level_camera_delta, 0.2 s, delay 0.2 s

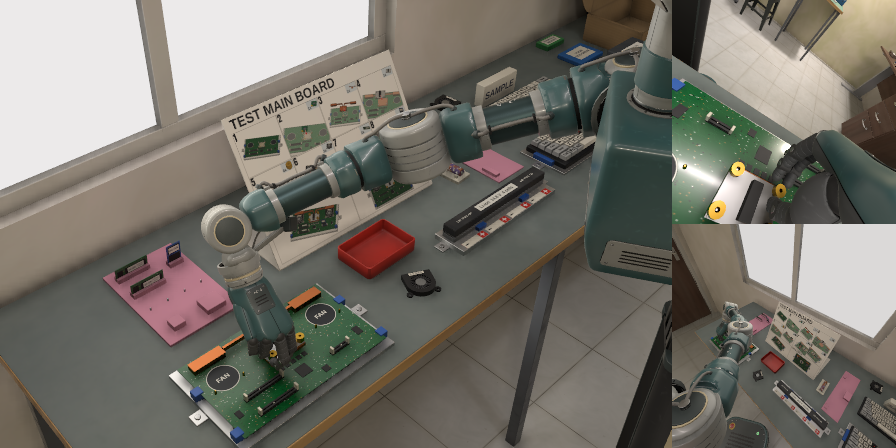R -103 949 857, -5 100 7, 60 9 -80, 17, tips 16 31 124, 24 62 125, 6 62 125, -10 42 57, -22 41 52. Base. Camera 1802, 0 63 78, 100 0 0

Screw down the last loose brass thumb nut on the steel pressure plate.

R498503499501478500499t499500500i500500500m500499500r500498508l500499506 B500500500
